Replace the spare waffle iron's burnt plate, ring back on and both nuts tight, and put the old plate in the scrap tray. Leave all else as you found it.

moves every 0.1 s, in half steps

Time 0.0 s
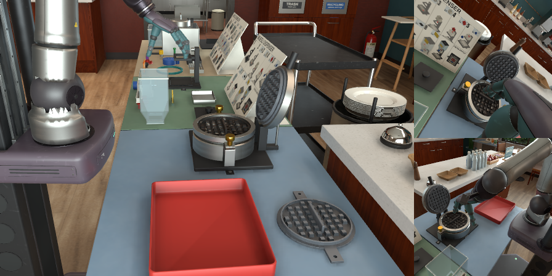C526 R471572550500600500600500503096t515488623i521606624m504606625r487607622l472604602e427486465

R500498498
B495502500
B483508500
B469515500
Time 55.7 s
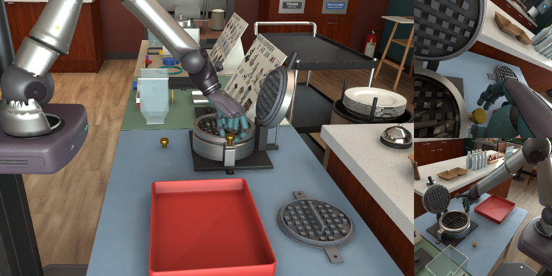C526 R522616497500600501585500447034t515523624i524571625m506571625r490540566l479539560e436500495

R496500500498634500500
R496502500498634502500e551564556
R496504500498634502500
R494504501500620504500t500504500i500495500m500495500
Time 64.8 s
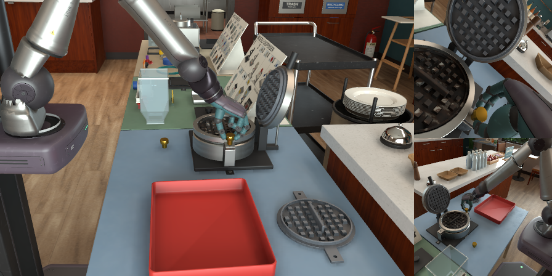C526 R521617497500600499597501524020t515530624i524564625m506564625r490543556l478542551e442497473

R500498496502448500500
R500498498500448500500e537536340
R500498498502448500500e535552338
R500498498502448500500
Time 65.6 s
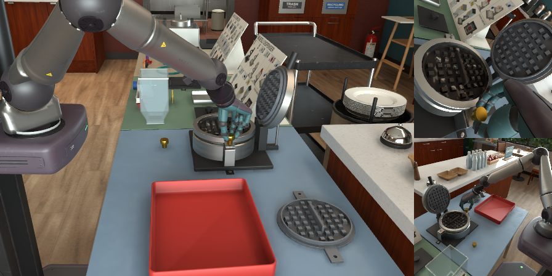C526 R521617497500600499562501578020t515530624i524565625m506564625r490543556l478542551e454519420

R502494498502390500500
R502494498502378500500
R502496498502370500500
R500496500502366500500
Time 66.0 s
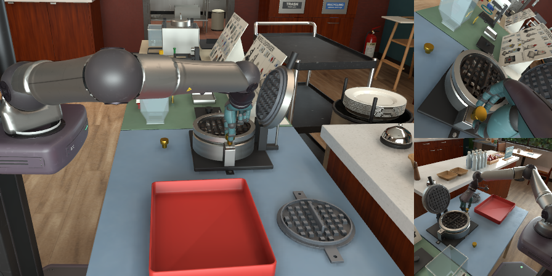C526 R522617497500600500487500599020t516531624i524566625m506565625r490543556l478542551e464548409

R500496500502364500500t499516495i498489497
R498496500500368500500t499513496i498491497m500493497e576548607
R498496500498400500500t500505499i499497499m500497499
R498496500498444500500t501499500i500501500m500501500
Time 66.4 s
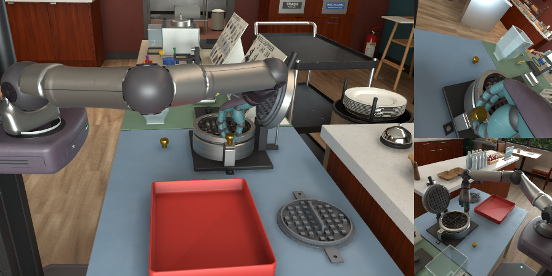C526 R522617497500600501426500567021t515530624i524566625m506566625r490543556l478542551e476559424

R498496500498514500500t501497500i501503500m500502500
R498496498498574500500t501495500i500505500m500504500
R498496496498614500500e439466407
R498498498500630500500i500502500
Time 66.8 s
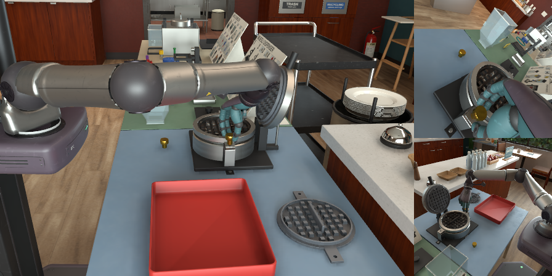C526 R522616497500600499451501587030t516526624i524571625m506570626r490543556l478542551e472556418

R496500500500636500500
R496498502502636500500r500499501l500499501
R494498503502628500500r500499502
R494500503502618500500t499499500i499500500r500498506l500500503
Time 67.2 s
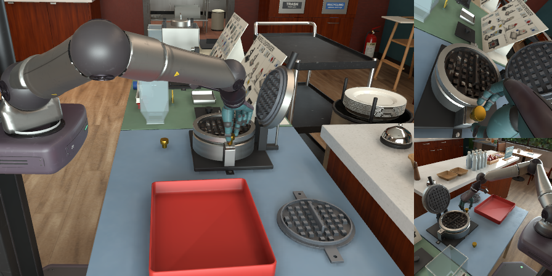C526 R522617497499600499537502593031t516525624i525571625m506570625r490542557l478541552e459537409

R494502503502604498500t499498501r500499505l501499503
R496500502502586498500m500501500r500499503l501497504
R498498500502570498500r500500502l501498503e464378650
R498496498500562498500r500500502l501499503e466404656
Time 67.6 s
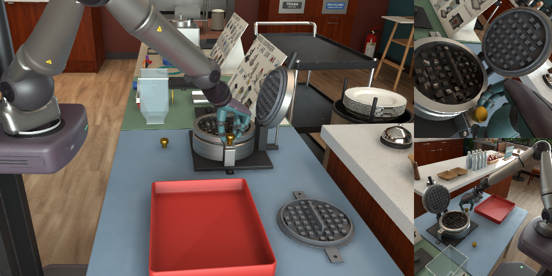C526 R521617497499600500578501562034t515523625i524571625m506571625r490541562l479539557e452510431

R498496498500560498500
R498496500500558498500r499500502l500500502
R498494500500556498500r499500502e463458664
R500494500500554498500r500500502
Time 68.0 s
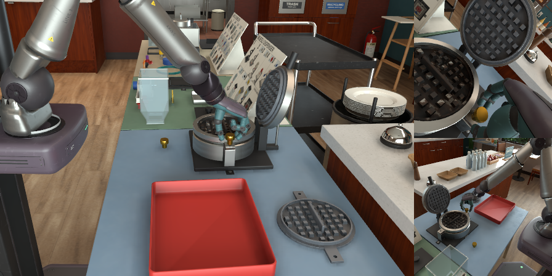C526 R521617498499600500593501536034t515523625i524571625m506571625r490541564l479539559e445498460

R500496498500552500500l500501501
R500496498500554500500r500499501
R500496498498570500500e466508614
R500496498498592500500
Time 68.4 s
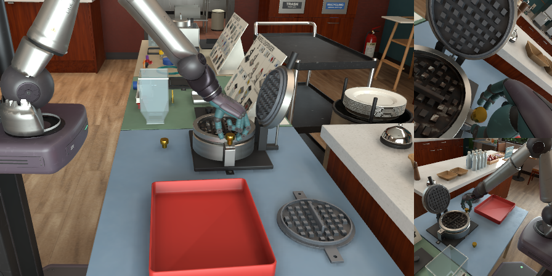C526 R521617497499600500600501495034t515523625i524571625m506571625r490540566l478539560e439497481

R498498500498612498500
R498498500498626498500
R498500500498632500500
R496500500498634500500
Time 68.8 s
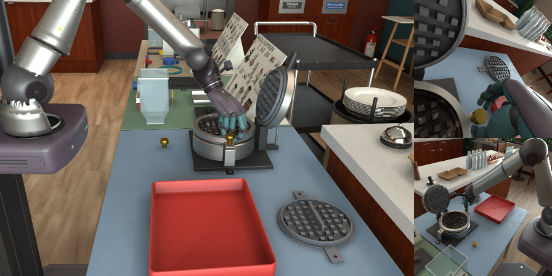C526 R522616497501600500570500428034t515523625i524571625m506571625r490540566l478539560e437502498

R494502501498634502500
R494504501500634502500e566574540
R494504501500614504500t500506500i500495500m500495500
R496504498500576504500
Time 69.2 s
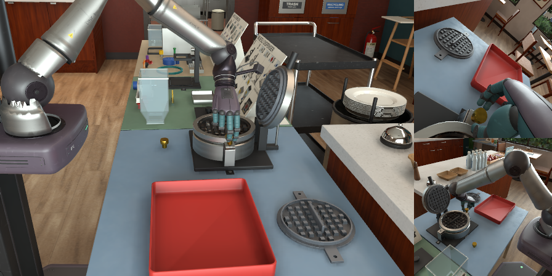C526 R522616498501600500502500400029t515526625i524569625m506569626r490540566l478539560e446514506

R496502498500540504500t500506500i500495500m500495500
R496500498t500506500i500495500m500494500
Rt500501500i500495500m500500499
Rt500505498i500498499m500497498
Rt501513496i499495498m500494497r500500498l500500498
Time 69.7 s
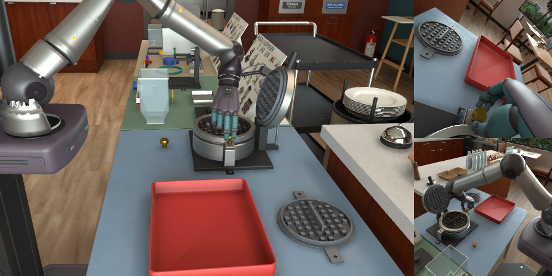C526 R522616498500600500491500400023t515528625i524566626m506566625r490540566l478539560e449517506

Rt501520493i498491497m500490497r500500497l501500497
Rt501520493i498490497m500490497r500500497
R498498498500492500500r500500497l501501497
R498498496500454498500t501519494r500500497
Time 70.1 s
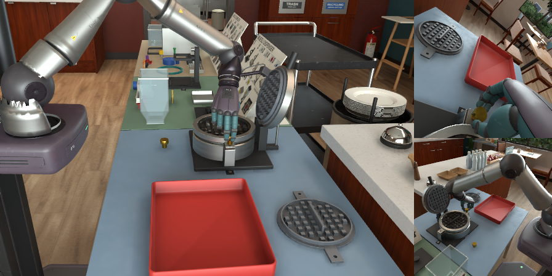C526 R522617498499600500492500400021t516530624i524566625m506565625r490540563l479540556e449517506

R498498496502412498500l500500498
R498498496502380500500r500500497l500500498
R498498496500370500500
R498498496500366500500r500501497l500501498
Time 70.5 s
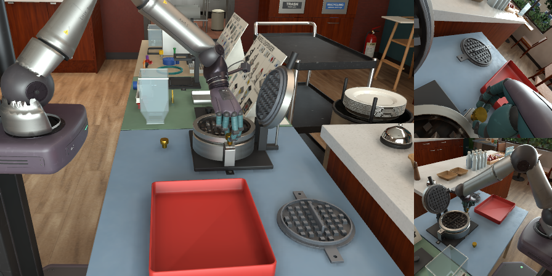C526 R522616498500600500552500414021t515529624i524565625m506565625r490540559l479540554e440507502

R498498496500366498500
R498498496502368500500
R498498496502374500500r500501499l500501498
R498498496502396500500
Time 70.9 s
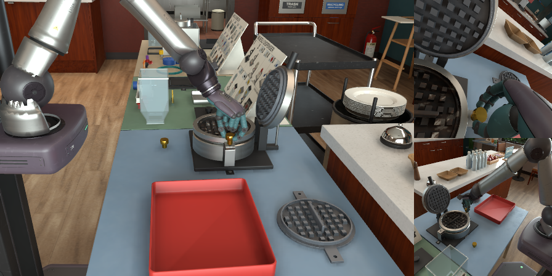C526 R521617498499600500597501478020t516529624i524565625m506564625r490541557l478541552e437499490

R500498496502422498500
R500498498502440498500r500501499
R500500498500448498500
R500500496500450500500e536508372
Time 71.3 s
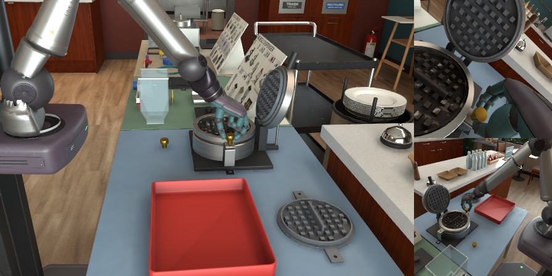C526 R521617497500600499598500521020t516530624i524565625m506565625r490542556l478542551e441497472

R500500496502450500500
R500498496502448500500e539538338
R500498496502448500500e535554336
R500498498502448500500e532570342
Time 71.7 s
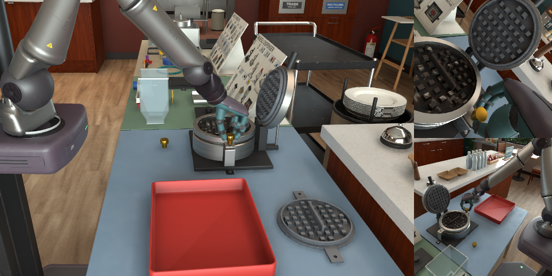C526 R521617497500600499586501550020t516530624i524565625m506565625r490542556l478542551e448502446

R500496498502448502500e531582353
R500498498502436502500
R502498498502420502500e540648344
R502496496502404500500
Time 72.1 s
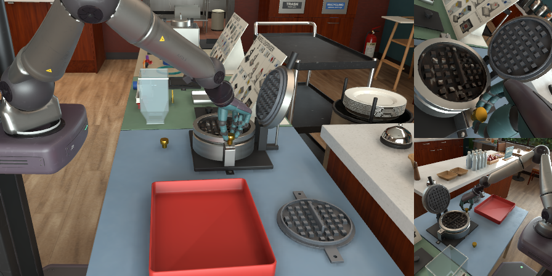C526 R521617497499600499567501575021t515529624i524565625m506565625r490542556l478542551e454519420

R502496498502388500500
R502496498502376500500
R502496498502370500500
R500496498502366502500e580604559
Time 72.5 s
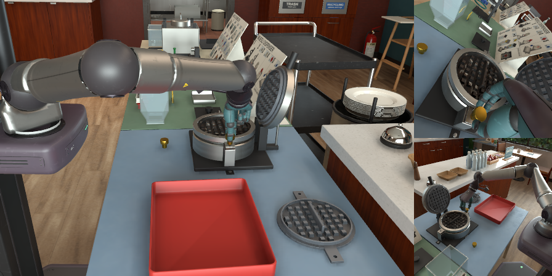C526 R522617497501600499495501600021t517530624i524566625m506565625r490542556l478542551e464548410

R500496500502364502500
R498496500500370502500t499514496i499492498m500493497
R498496500500404502500t500504499i500497499m500497499
Rt500499500i500501500m500501500
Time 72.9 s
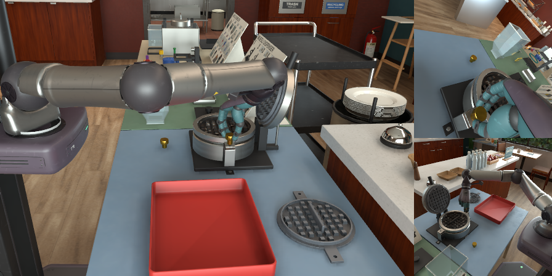C526 R522616497500600501433500574021t516531624i524566625m506566626r490542556l478542551e476558425

R498498498498520500500t501497500i500503500m500503500e493502485
R498498498498580500500t500495500i500505500m500504500
R498498496498618500500t499493500i500505500m500505500r500500503l500498504
R496498498500632500500t499495500i500502500m500502500r500499504l500499503e425444409
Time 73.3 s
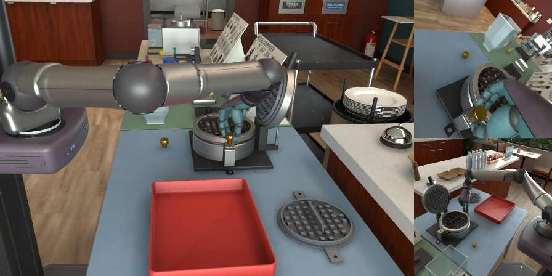C526 R522616497500600500453501588031t516525625i524572625m506570626r490542557l478541551e472555417

R496498500500636500500t499498500i499499500r500498507l501498506
R496498502502634500500l501500503
R494500501502626500500t499500500r500500504l500500503
R494502503502618500500r500500502l500500502
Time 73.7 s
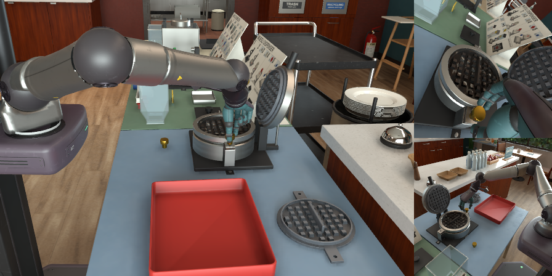C526 R522616497500600499522501598034t516523625i523571625m506571626r490540563l479540556e459537410

R494502501502602500500r500500502
R496498502502584498500
R498498500500570498500r500500501l500500501
R498496498500562498500e467402660
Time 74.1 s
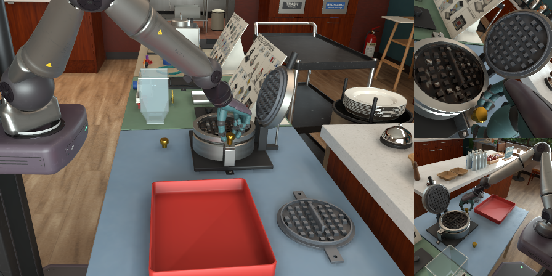C526 R521617497499600499576501565033t515523625i523571625m506571626r490540565l478540558e451509432

R498496498500560498500
R498496498500556498500l501499501e465442664
R500494500500554498500
R500496498500554500500
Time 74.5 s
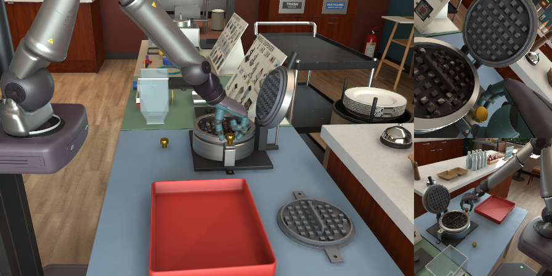C526 R521617497499600500594501535033t515523625i523571625m506571626r490540566l479539560e445498460

R500496498500554500500e464490634
R498496498500554500500
R500496498498570498500e468508611
R500496498498594498500
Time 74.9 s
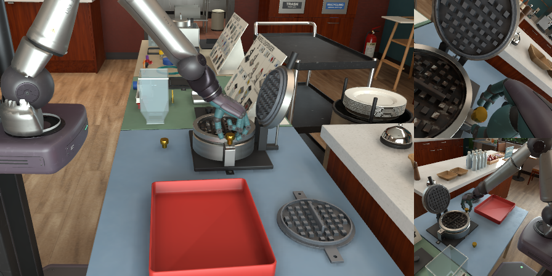C526 R521617497499600501600501501033t515523625i523571625m506571626r490540566l479539560e439497482

R500498500498614498500
R498498500498626498500
R498500500498632500500
R496502500498634502500
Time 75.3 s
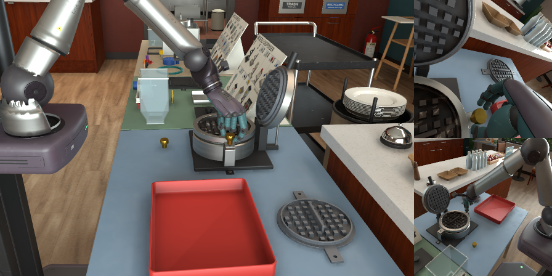C526 R522616497501600500575500434033t515523625i523571625m506571626r490540566l479539560e438502497

R494504501500636502500
R494504501500634502500t500502500i500499500m500498500
R494502501500610502500t500506500i500495500m500494500
R496502500500572504500
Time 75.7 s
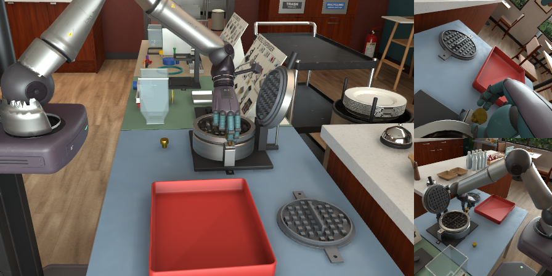C526 R522616498501600500507500400029t515525625i523569626m506569626r490540566l479539560e446514506

R496502498500536504500t500505500i500495500m500494500
Rt500505500i500495500m500499500
Rt501506498i500498499m500497498
Rt501513496i499495498m500494497r500500497l500500498
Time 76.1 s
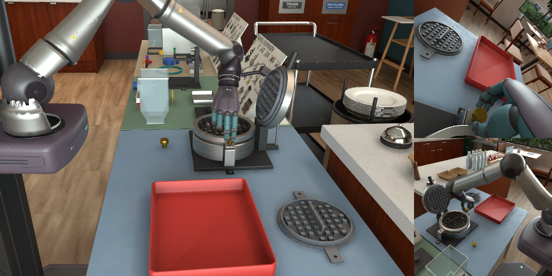C526 R522616498500600500491500400023t515528625i524565626m506566626r490540566l479539560e449517506

R498500498t502520493i499491497m499490496
Rl501500497
R498498498500472500500i499490497m500490496r500500497l501501497
R498498496500428498500
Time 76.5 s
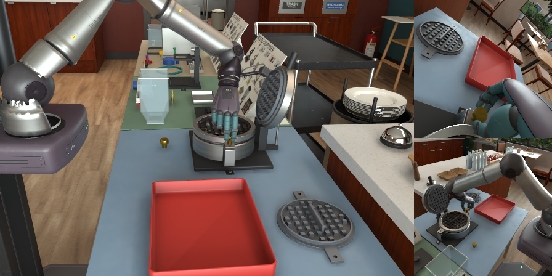C526 R522617498499600500495500400020t515530624i524565625m506564625r490540562l479539556e449516506

R498498496502390498500r500500497l500500498
R498498496502372500500r500500497l500500498
R498498496500366500500
R498496498500366500500t501520494m499492497r499501497l500501498
